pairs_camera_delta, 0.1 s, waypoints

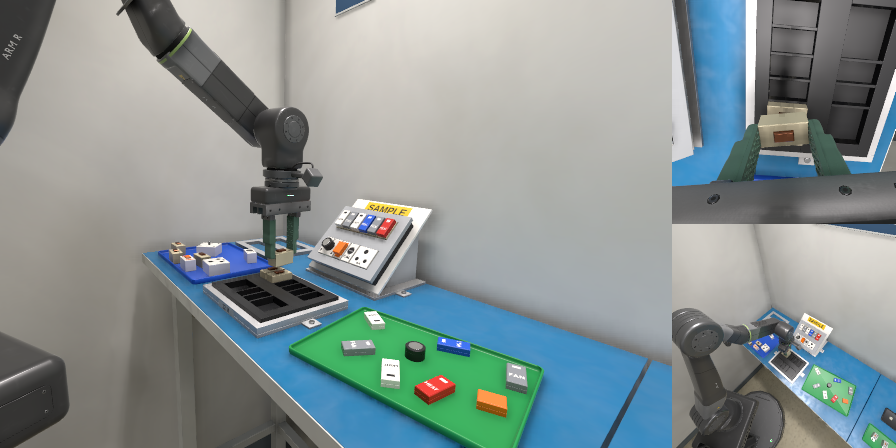R -106 49 663, -4 98 18, -64 11 -76, 43. Camera 248, 4 -98 -17

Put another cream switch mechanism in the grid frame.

position x=+14 y=+13 z=-18 rotation rx=-0.7 ry=+8.9 rz=+1.3 grip=-10
